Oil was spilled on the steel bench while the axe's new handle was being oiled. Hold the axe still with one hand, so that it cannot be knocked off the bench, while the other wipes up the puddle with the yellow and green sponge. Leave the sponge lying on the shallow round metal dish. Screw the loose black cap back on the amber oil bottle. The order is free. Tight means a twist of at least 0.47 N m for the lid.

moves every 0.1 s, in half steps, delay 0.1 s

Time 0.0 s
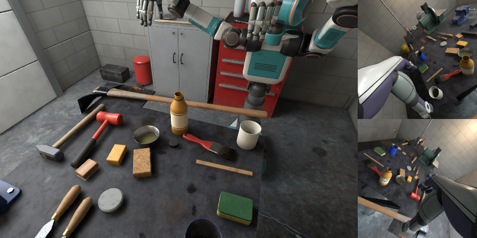C540 R475549469500600500464500407093t515490622i521603619m504605623r487605619l472601598e499553552 L556544406500600500536500593093t515510622i521397619m504395623r487394619l472398598e640533425

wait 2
Re509488508
Re514480511
Rt500502500i500498501m500498500r500498500l500499501e512484511
R499504494494498499500t500505500i500495502m500494500r500495500l500496502 L498504500501500504500
R495514483488496499500t500509500i500492502m500491500r500491500l500494503 L493510496504500511500e516502493
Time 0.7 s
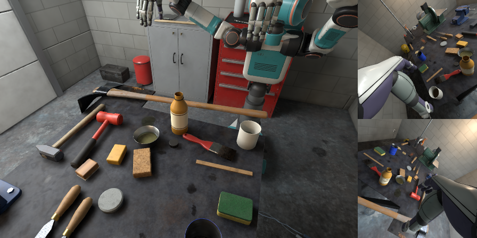C540 R475550468500600501464501407093t515491622i521603619m504605623r487605620l472601599e501550554 L556544406500600500536500593093t515510622i521397619m504395623r487394619l472398598e640533425

R488532469482494498500t500510500i500491503m500490500r500490500l500492504 L487520493508502520500e526508485
R484540460474492497500t500511500i500490502m500489500r500489500 L482526490513502527500e530522474
R483546454468490497500t500511500m500490500r500490500l501495502 L478532487514502530500
R482550449467488499500t500504500i500493501m500495500r500496500 L476534487514502532500
R482552447467486499500t500502500m500496500r500496500l500497501 L476536487514502532500e523558458
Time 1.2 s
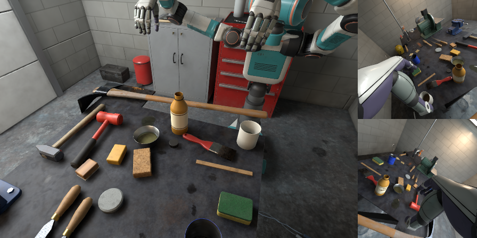C540 R472558459503598481470482406070t515505622i521590622m504590623r488590620l472592603e495565553 L552550404481598509537499593093t515510622i521397619m504395623r487394619l472398598e646538419

R485552444467486499500l500499500 L478534487513502533500
R486554440469484500500t500502500e483608462 L478534487513502533500
R488556438471482500500t500499500i500499500l500499500 L478534487514502532500
R493558435473480502500t500508500i500495501m500497500l500498501 L476536489514502532500
R496560434475476503500t500501500i499500500m500499500l500506498 L476538487516502532500
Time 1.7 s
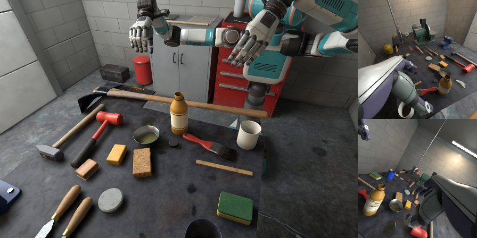C540 R467573442508588454483455412063t515508622i521586623m504586623r488586620l472590604e489593544 L544559401453586522539499592093t515510622i521397619m504395623r487394619l472398598e652553409

R498558432478474506500t500504500i500498500m500499500l500504499 L476538487515502534500
R502556431482472508500t500498500i500503500m500501500l500498501 L476536489513502533500
R508552432486470509500 L478536489514502532500
R512550435492470511500m500501500 L476538489514502532500
R515544438498470512500 L476538487513502533500
